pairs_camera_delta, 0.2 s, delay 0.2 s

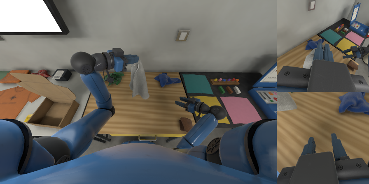R 299 64 673, -52 -20 83, 77 -53 35, 43. L -15 -161 445, 78 -28 56, 57 68 -46, 5. Base. Head 0 56. Camera 1551, 0 -56 -83

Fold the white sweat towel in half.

L: position x=+0 y=+0 z=+0 grip=+2 | base forward=+0 left=+0 turn_left=+0.0
